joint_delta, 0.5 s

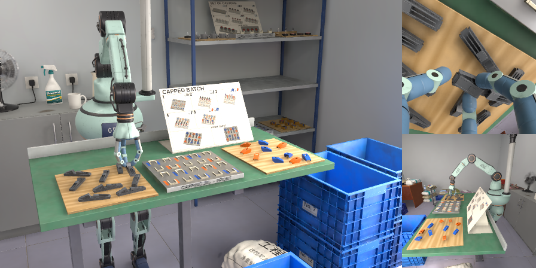R joints 8 47 85 -2 36 -6, 591 -88 81, 11 -5 -99, 99 -1 11, 28, tips 0 -32 146, 14 9 146, -14 9 146. Torso joints 311. Base. Camera 1956 -429 603, -87 41 -29, 43 90 -1

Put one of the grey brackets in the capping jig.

R359453606456451670485t500499499i496499499m503500499 B500500500
